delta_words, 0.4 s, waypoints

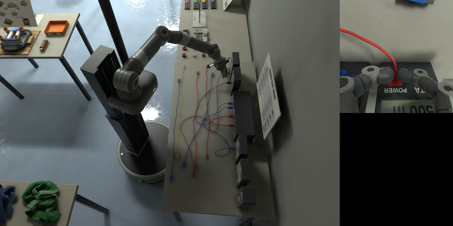R 319 1455 1212, 43 90 1, 8 -5 100, 4, tips 0 -16 159, 30 123 158, 0 11 161, -30 125 156. Base. Camera 1507, -7 86 51, 100 8 0

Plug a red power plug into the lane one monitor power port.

R right 4 tipaway 0 close 4t500515491i500500500m500476484 B500500500
